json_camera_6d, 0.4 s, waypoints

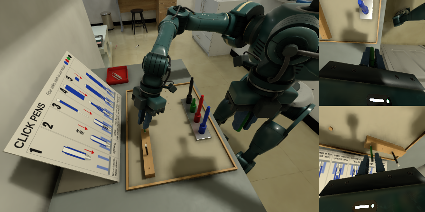R -56 60 511, -22 83 51, 69 50 -53, 18. L 208 47 370, 3 70 71, 100 -1 -4, 14. Base. Camera 503, -3 -70 -72
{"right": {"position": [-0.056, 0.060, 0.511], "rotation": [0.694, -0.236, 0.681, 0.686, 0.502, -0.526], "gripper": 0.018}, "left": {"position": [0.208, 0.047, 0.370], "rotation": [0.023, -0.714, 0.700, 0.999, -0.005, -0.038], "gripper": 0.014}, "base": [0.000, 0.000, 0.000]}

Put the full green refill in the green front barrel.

{"right": {"position": [-0.056, 0.061, 0.512], "rotation": [0.693, -0.235, 0.682, 0.687, 0.502, -0.526], "gripper": 0.000}, "left": {"position": [0.208, 0.046, 0.370], "rotation": [0.023, -0.714, 0.700, 0.999, -0.005, -0.038], "gripper": 0.008}, "base": [0.000, 0.000, 0.000]}
